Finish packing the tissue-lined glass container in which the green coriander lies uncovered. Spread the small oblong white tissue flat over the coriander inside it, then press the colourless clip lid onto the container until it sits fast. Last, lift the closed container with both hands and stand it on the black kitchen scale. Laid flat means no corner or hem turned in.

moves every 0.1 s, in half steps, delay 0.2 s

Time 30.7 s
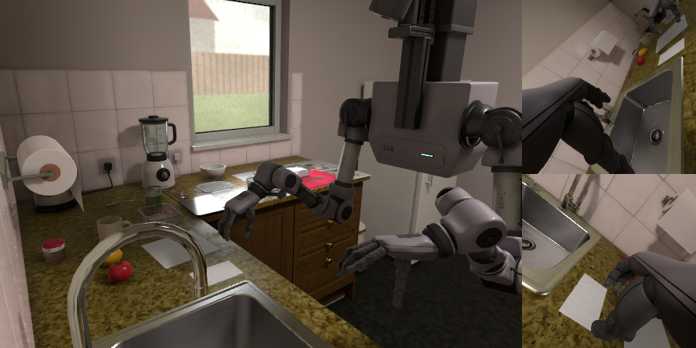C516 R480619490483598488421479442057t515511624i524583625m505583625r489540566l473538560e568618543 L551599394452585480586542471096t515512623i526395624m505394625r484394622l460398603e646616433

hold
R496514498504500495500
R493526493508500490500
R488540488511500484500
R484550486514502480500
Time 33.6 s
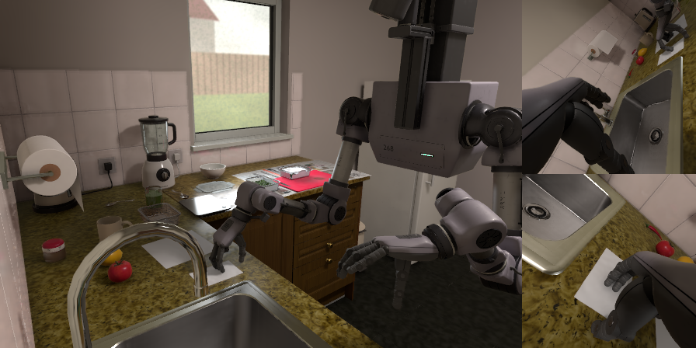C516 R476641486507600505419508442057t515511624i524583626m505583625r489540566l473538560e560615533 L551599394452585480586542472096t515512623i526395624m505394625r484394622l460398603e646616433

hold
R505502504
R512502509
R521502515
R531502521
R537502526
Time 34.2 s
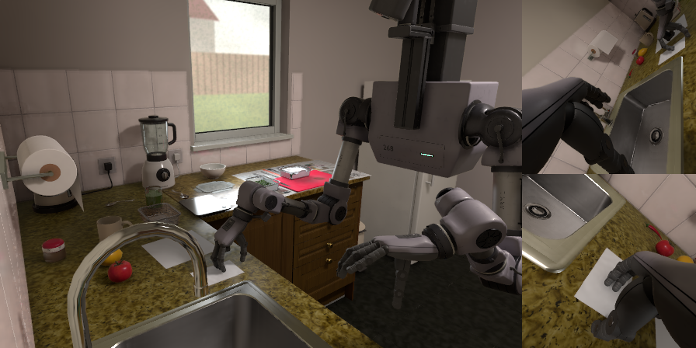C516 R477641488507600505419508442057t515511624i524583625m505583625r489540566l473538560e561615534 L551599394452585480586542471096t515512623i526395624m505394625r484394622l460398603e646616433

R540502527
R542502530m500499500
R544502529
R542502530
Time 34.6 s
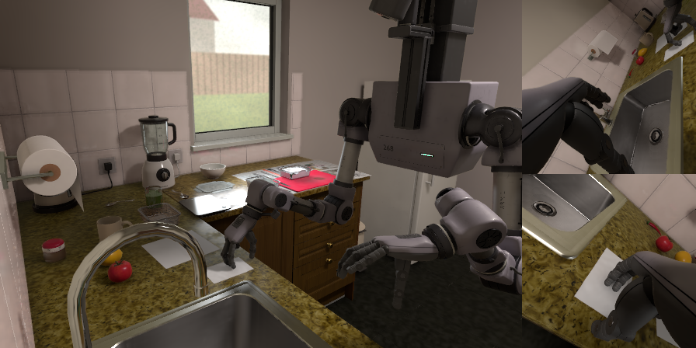C516 R485641493507600505419508442058t515511624i524583625m505584625r489540566l473538560e567617539 L551599394452585480586542471096t515512623i526395624m505394625r484394622l460398603e646616433

R542502530
R542502530
R542502530i500499500m500499500
R536502525498500501500
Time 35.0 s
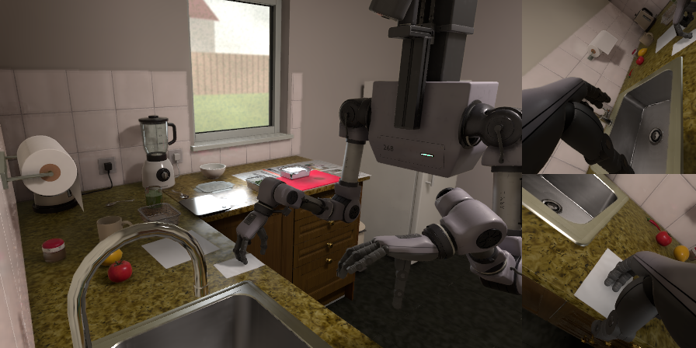C516 R494641499507600505419508442057t515511624i524583625m505583625r489540566l473538560e576618545 L551599394452585480586542471096t515512623i526395624m505394625r484394622l460398603e646616433

R528502518496500505500t500501500i500498500m500498500
R519500512491500512500t500505500i500498500m500498500r500500499l500500499
R511500507486500520500t500502500m500499500
R509500506482500525500t500504500i500498500m500498500
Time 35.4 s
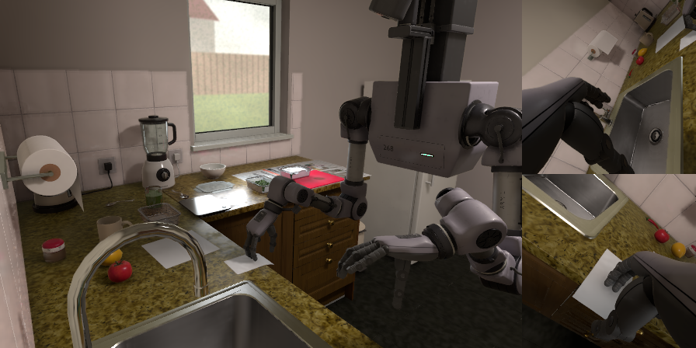C516 R501641504504600503419505442056t515512624i524582625m505582625r489540566l473538560e584618552 L551599394452585480586542471096t515512623i526395624m505394625r484394622l460398603e646616433

R509500506480500529500t500512499i499493500m500493499r500500498l500500498
R509502506478500530500t500501500i500497500m500497500r500500501l500500501
R509504506477500531500t500507499i500495499m500496499r500500499l500500499
R506504506477500531500t500496501i500501500m500501501r500500501l500500501
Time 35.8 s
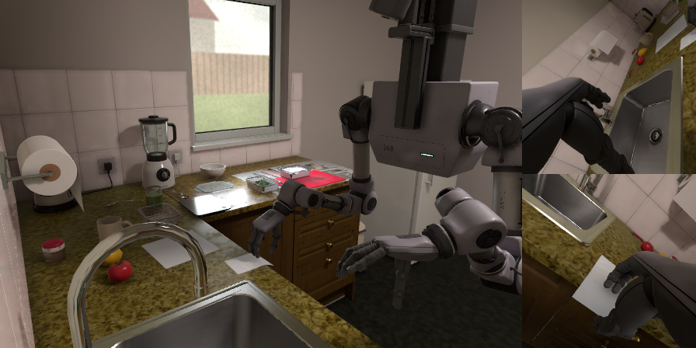C516 R502641505485598490420482443042t515520624i523577625m505577625r489540565l473538558e596616560 L551599394452585480586542471096t515512623i526395624m505394625r484394622l460398603e646616433

R505504504477500531500t500498500i500499500m500499500
R504506502477498531500t500497501i500500501
R503508501477494531500
R501508502477494531500t500504500i500499500m500499500
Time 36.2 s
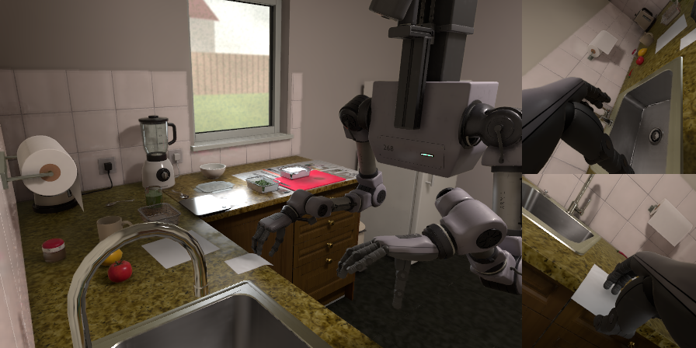C516 R502641505464590474427456448043t515518624i523576625m505576625r489540566l473538559e607612568 L551599394452585480586542471096t515512623i526395624m505394625r484394622l460398603e646616433

R501508502477496531500t500502500i500498500
R501508502477498531500t500504499i500497499m500499500
R500508500477502531500t500501500i500498500
R500508500477504531500t500502500
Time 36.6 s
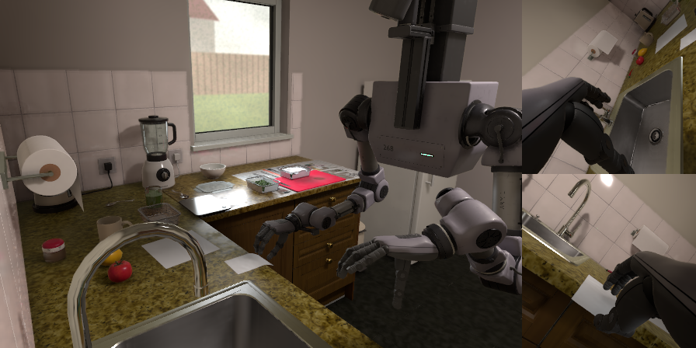C516 R502642505447574459441433455040t515520624i523575625m505575625r489540566l473538559e611609574 L551599394452585480586542472096t515512623i526395624m505394625r484394622l460398603e646616433

R501508497478506530500t500506499i500497500m500497500r500500499l500500499
R499508498479506527500t500499500i500499500m500498500r500500501l500500501
R499508498482504525500t500504500i500497500m500498500r500500499l500500499
R498506501485500521500t500497500i500501500r500500501l500500501
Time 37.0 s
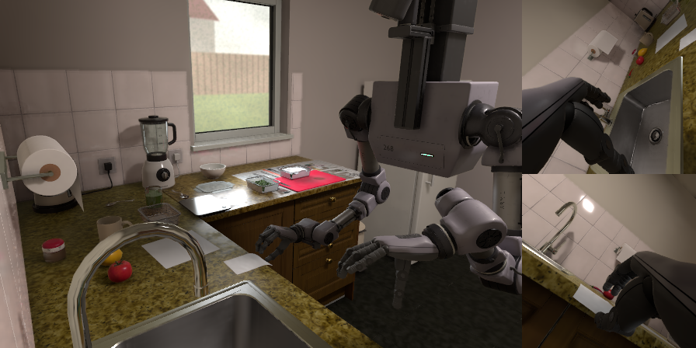C516 R502644505431553451457415469034t515524624i523572625m505573625r489540565l473538559e611609571 L551599394452585480586542472096t515512623i526395624m505394625r484394622l460398603e646616433

R500504500489500516500t500498500
R500502500491500512500
R499502498495500508500
R499502498498500504500
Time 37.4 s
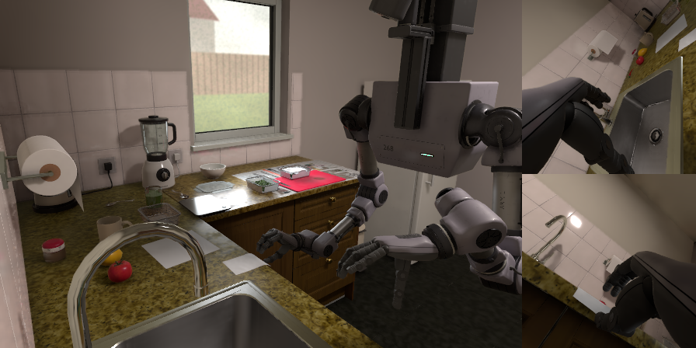C516 R501644505424538447469407478035t515522624i523572625m505572625r489540566l473538560e608612567 L551599394452585480586542472096t515512623i526395624m505394625r484394622l460398603e646616433

hold
R501500502
hold
hold
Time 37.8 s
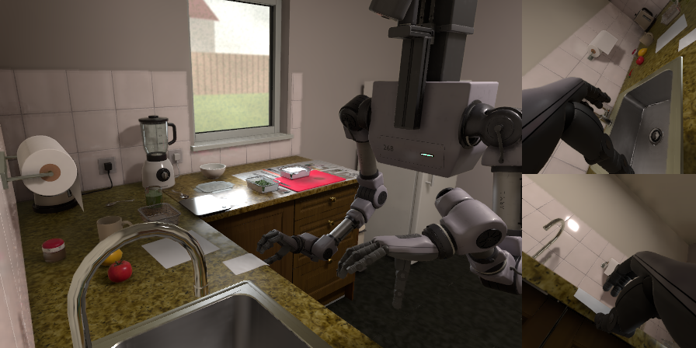C516 R501644504423535446472406480036t515522624i523572625m505572625r489540566l473538560e607612566 L551599394452585480586542472096t515512623i526395624m505394625r484394622l460398603e646616433

hold
R499504498
R495508496
R491508494
R491504494
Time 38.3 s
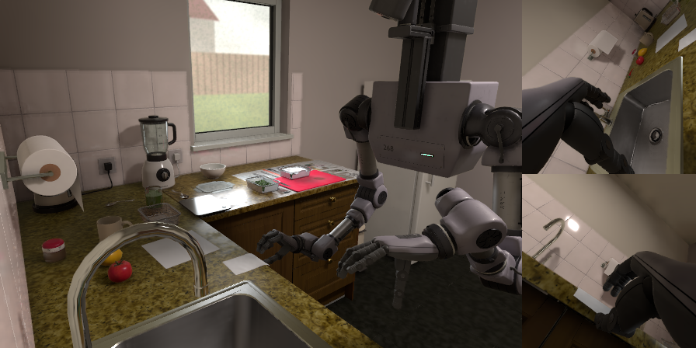C516 R501645504423535446472406480036t515522624i523572625m505572625r489540566l473538560e607612566 L551599394452585480586542472096t515512623i526395624m505394625r484394622l460398603e646616433

R493500497
hold
hold
Rt500501500i500499500m500499500
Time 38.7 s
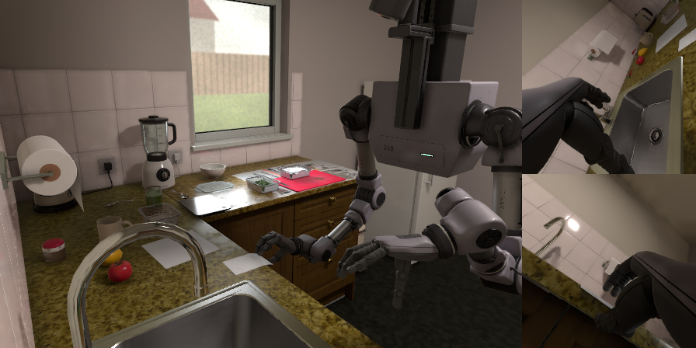C516 R500646503423535446472406480036t515522624i523572625m505572625r489540566l473538560e605613565 L551599394452585480586542471096t515512623i526395624m505394625r484394622l460398603e646616433

Rt500504500i500495500m500496500
hold
Rt500504500i500495500m500496500
Rt500503500i500495500m500496500
Rt500503500i500495500m500496500
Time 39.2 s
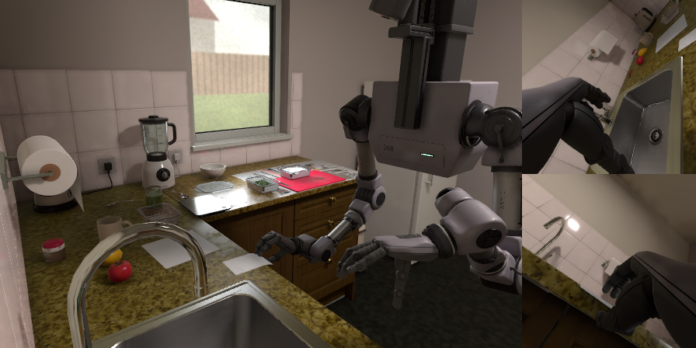C516 R500646503423535446472406480029t515525624i522568625m505569625r489540566l473538560e605613565 L551599394452585480586542472096t515512623i526395624m505394625r484394622l460398603e646616433

Rt500503500i500495500m500496500
Rt500503500i500495500m500496500
Rt500503500i500495500m500496500
Rt500503500i500495500m500496500
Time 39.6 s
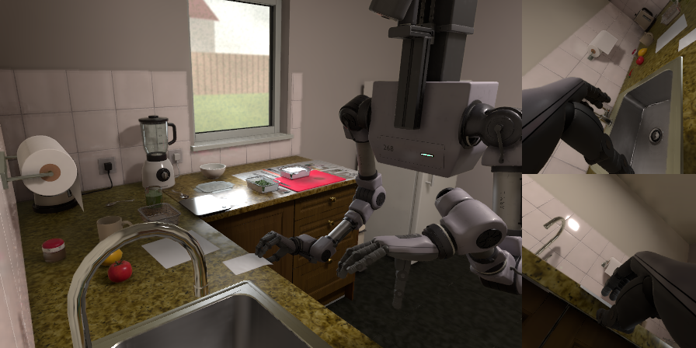C516 R500646503423535446472406480020t515528624i522562625m505564625r489540566l473538560e605613565 L551599394452585480586542472096t515512623i526395624m505394625r484394622l460398603e646616433

Rt500504500i500495500m500496500
Rt500504500i500495500m500496500
Rt500504500i499495500m500496500
Rt500504500i499494500m500496500
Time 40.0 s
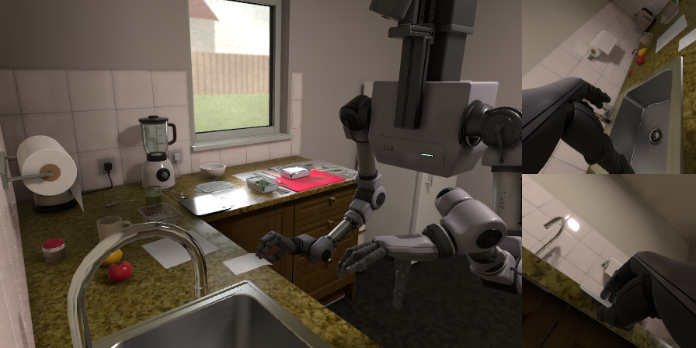C516 R500646503423535446472406480011t515532624i521556625m505559625r489540566l473538560e605613565 L551599394452585480586542472096t515512623i526395624m505394625r484394622l460398603e646616433

Rt500504500i499494499m500496500
Rt500504500i499494498m500496500
Rt500504500i500496499m500495500
Rt500505500m500495500
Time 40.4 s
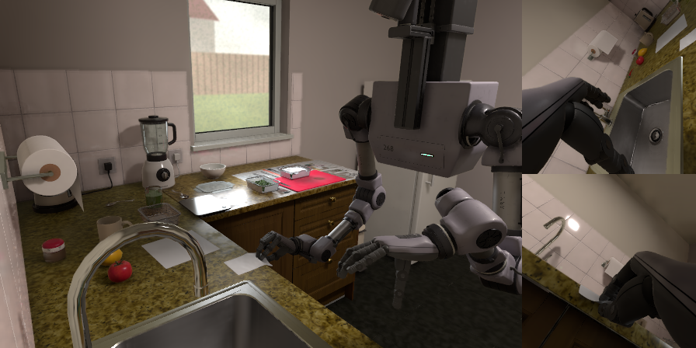C516 R500646503423535446472406480001t515536624i521550625m505554625r489540566l473538560e605613565 L551599394452585480586542472096t515512623i526395624m505394625r484394622l460398603e646616433

Rt500506500m500495500
Rt500507499m500496500
Rt500506499i500498499m500499500
Rt500507498i500496499m500498499r500500499l500500499
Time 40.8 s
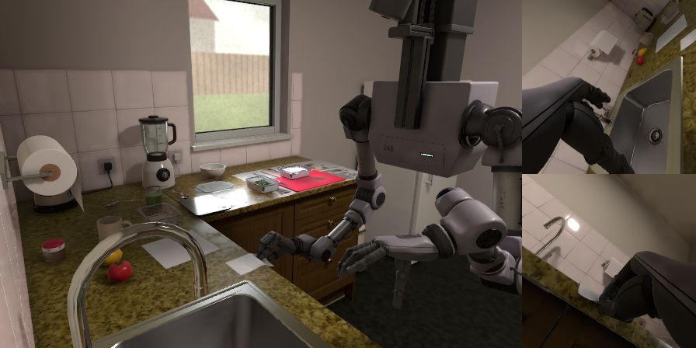C516 R500646503423535446472406480000t515538625i521551626m505549626r489540566l473538560e605613565 L551599394452585480586542472096t515512623i526395624m505394625r484394622l460398603e646616433

Rr500500498l500500498
Rr500500497
Rl500500498
Rr500500498
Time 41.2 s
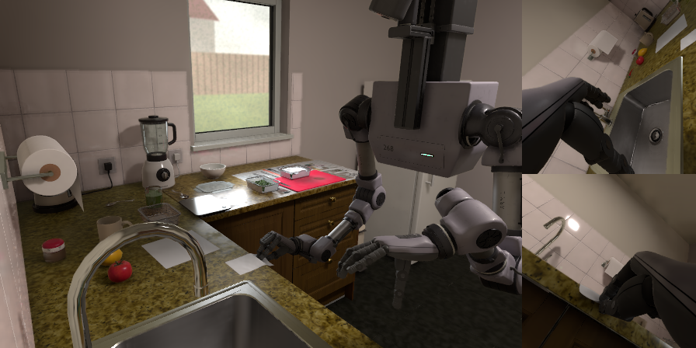C516 R500646503423535446472406480000t515539625i521551626m505549626r489540565l473538558e605613565 L551599394452585480586542472096t515512623i526395624m505394625r484394622l460398603e646616433

hold
R499498498
R499484498
R499470498
R499462498
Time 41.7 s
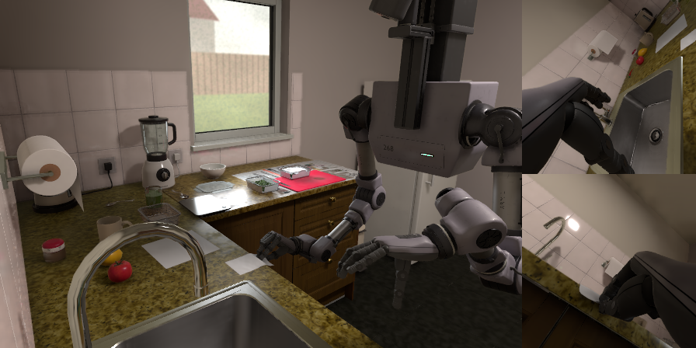C516 R500645503423535446472406480000t515539625i521551626m505549626r489540563l473538557e605613565 L551599394452585480586542472096t515512623i526395624m505394625r484394622l460398603e646616433

R495458496
R488456491
R480454486
R469442479
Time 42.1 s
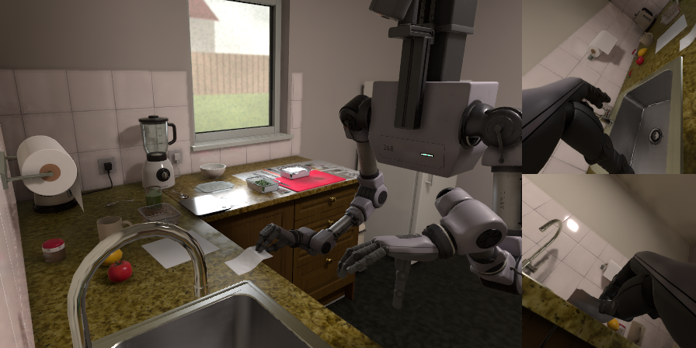C516 R499637502423535446471406480000t515539625i521551626m505549626r489540562l473538557e607612566 L551599394452585480586542472096t515512623i526395624m505394625r484394622l460398603e646616433

R462430472
R457424468
R454420467498500501500
R455418469498500504500
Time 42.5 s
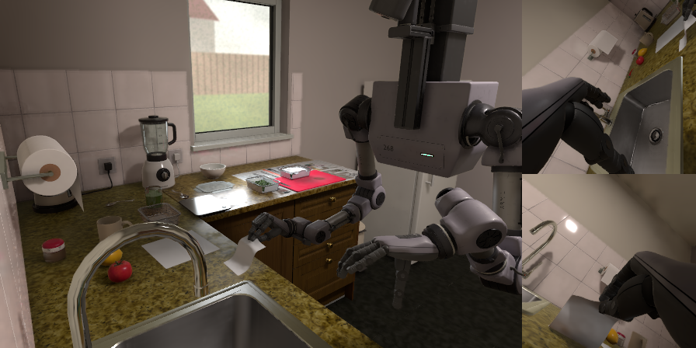C516 R492624498423535446472406480000t515539625i521551626m505549626r489540562l473538557e605613565 L551599394452585480586542472096t515512623i526395624m505394625r484394622l460398603e646616433

R458418470495500508500
R461420470491500512500
R463428474489500513500
R471442480491500512500
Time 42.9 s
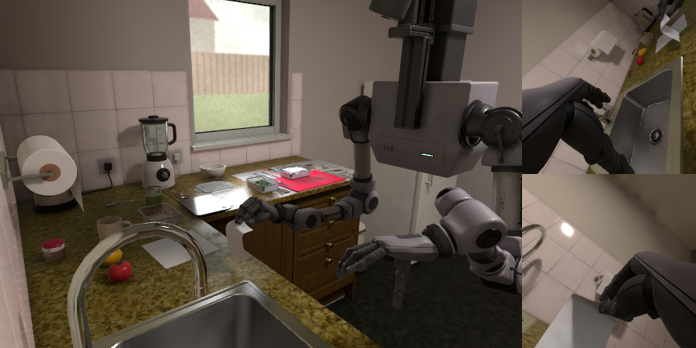C516 R482606491422530445475405482000t515539625i521551626m505549626r489540562l473538557e597616560 L551599394452585480586542472096t515512623i526395624m505394625r484394622l460398603e646616433

R481460488494500509500
R491482494
hold
R500500500
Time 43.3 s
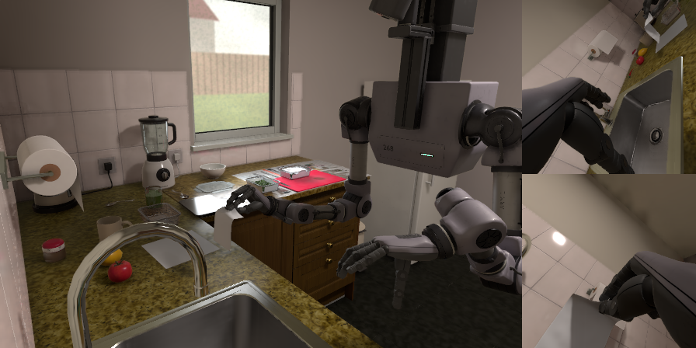C516 R477595487420521443483402488000t515539625i521551626m505549626r489540562l473538557e590618555 L551599394452585480586542472096t515512623i526395624m505394625r484394622l460398603e646616433

hold
hold
hold
hold
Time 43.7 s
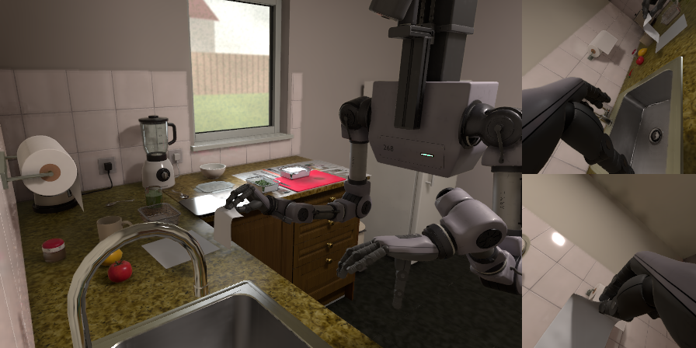C516 R477595487420521443483402488000t515539625i521551626m505549626r489540562l473538557e589618555 L551599394452585480586542472096t515512623i526395624m505394625r484394622l460398603e646616433

hold
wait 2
B501500499
B503500495
B505500488
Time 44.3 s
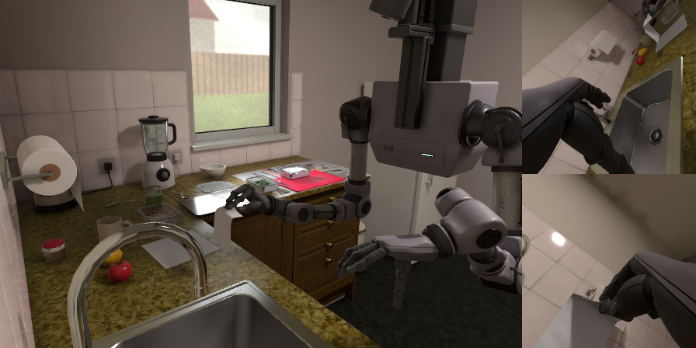C516 R477595487420521443483402488000t515539625i521551626m505549626r489540562l473538557e589618555 L551599394452585480586542471096t515512623i526395624m505394625r484394622l460398603e646616433

B509500480
B512500473
B516500466
B519500460
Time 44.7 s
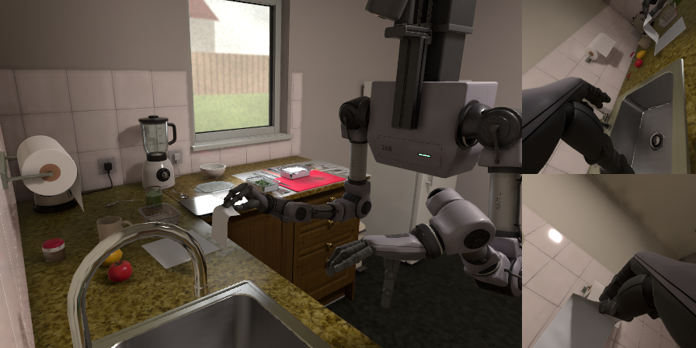C516 R474595492418521447482402489000t515539625i521551626m505549626r489540562l473538557e589618555 L544599395451585482585542468096t515512623i526395624m505394625r484394622l460398603e642616431

B521500454
B524500448
B527499443
B529499438
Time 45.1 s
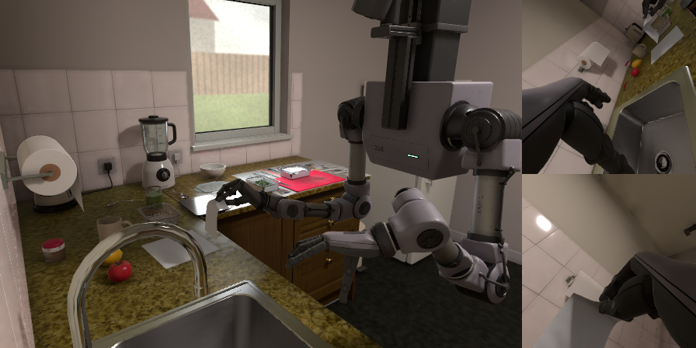C516 R466595505412521457481402491000t515539625i521551626m505549626r489540562l473538557e588618554 L524599401449585488580542458096t515512623i526395624m505394625r484394622l460398603e627616425

B530499434
B532499430
B535498425
B537498421
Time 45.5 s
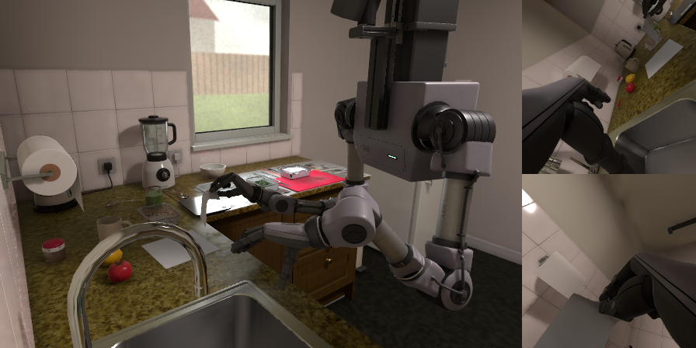C516 R458595528406521474479402495000t515539625i521551626m505549626r489540562l473538557e587618553 L495599415448585498571542443096t515512623i526395624m505394625r484394622l460398603e602616420

B538498418
B539498416
B539498416
B539498416
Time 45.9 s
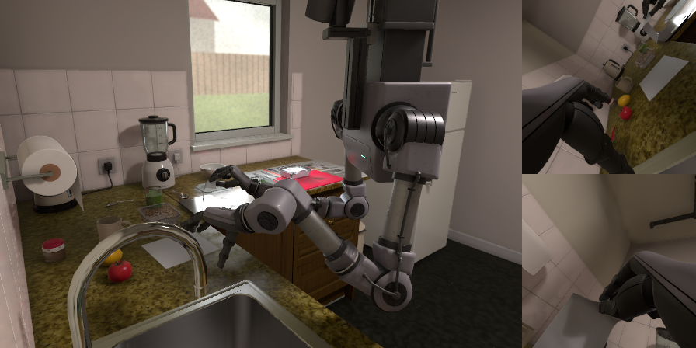C516 R454595558402521497479402500000t515539625i521551626m505549626r489540562l473538557e586618552 L463599439449585510556542428096t515512623i526395624m505394625r484394622l460398603e569616419

B539498415
B540498414
B539498415
B539498416
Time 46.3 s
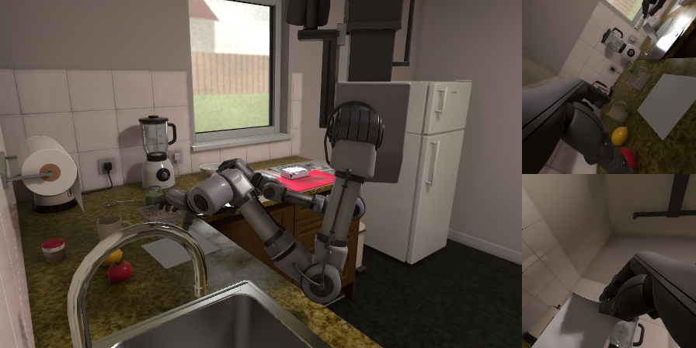C516 R458595590405521522479402505000t515539625i521551626m505549626r489540562l473538557e584618551 L437599473453585523536542416096t515512623i526395624m505394625r484394622l460398603e534616427

B538498417
B537499420
B536499423
B534499427
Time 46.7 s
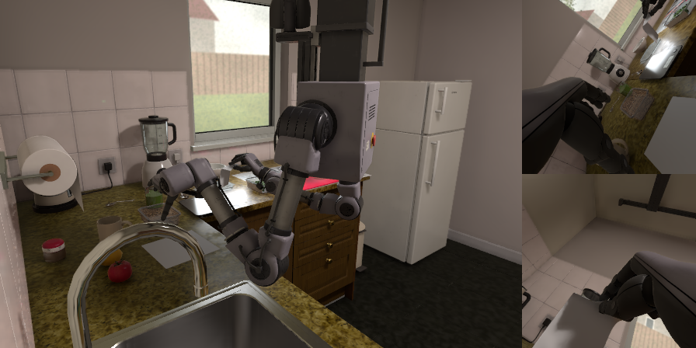C516 R469595620413521544481402510000t515539625i521551626m505548626r489540562l473538557e582618551 L420599511460585534514542410096t515512623i526395624m505394625r484394622l460398603e503616443

B531498432
B530499435
B528499439
B525499446
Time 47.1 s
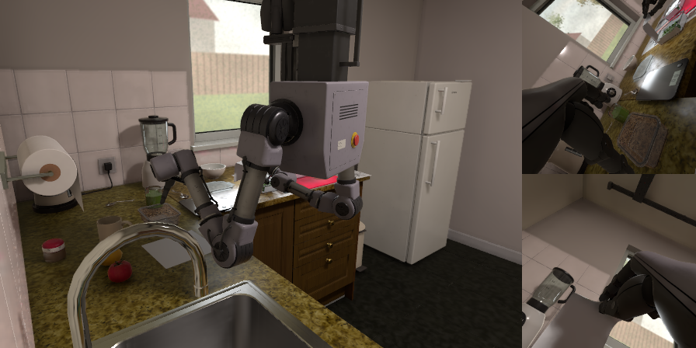C516 R485595642424521562484402514000t515539625i521551626m505548626r489540562l473538557e580618551 L414599546468585541495542409096t515512623i526395624m505394625r484394622l460398603e479616462

B523499451
B520500458
B517500463
B513500470
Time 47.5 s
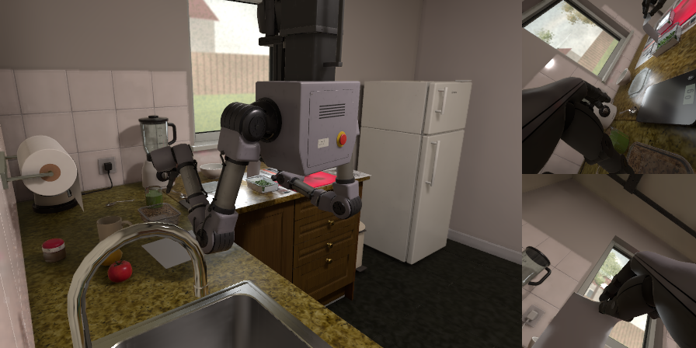C516 R499595657435521573486402516000t515539625i521551626m505548626r489540562l473538557e579618552 L414599573475585546481542411096t515512623i526395624m505394625r484394622l460398603e465616481

B510500477
B507501484
B504501492
hold
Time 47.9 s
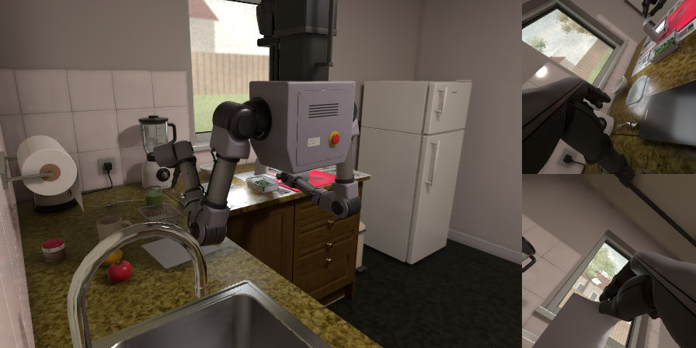C516 R508595663442521578487402517000t515539625i521551626m505548626r489540562l473538557e578618552 L416599587479585548473542413096t515512623i526395624m505394625r484394622l460398603e458616492

hold
hold
hold
hold
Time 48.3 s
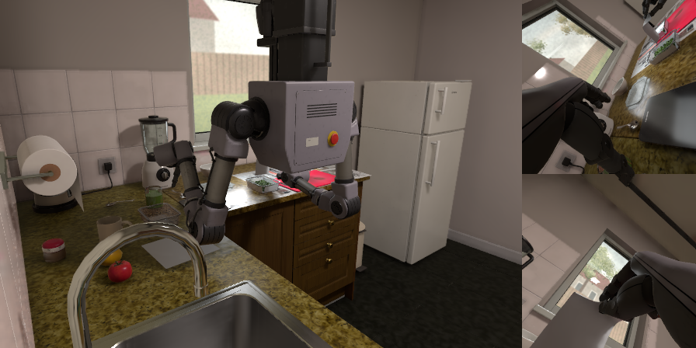C516 R508595663442521579488402517000t515539625i521551626m505548626r489540562l473538557e578618552 L416599588479585548473542414096t515512623i526395624m505394625r484394622l460398603e457616494

hold
hold
hold
hold
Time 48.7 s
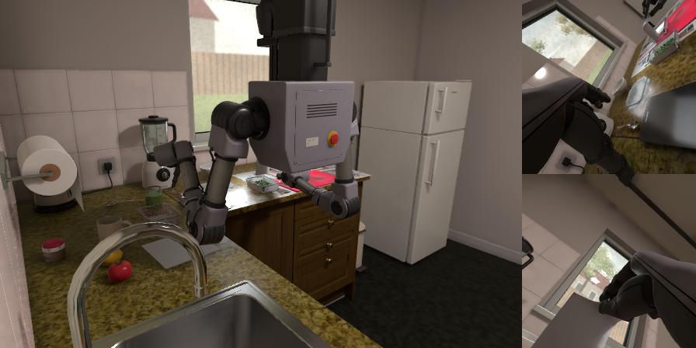C516 R508595663442521579488402517000t515539625i521551626m505548626r489540562l473538557e578618552 L416599588479585548473542414096t515512623i526395624m505394625r484394622l460398603e457616493

R499500503
R492500517501498497500
R483502537500494496500
R472502562496494493500
R462502580489496490500
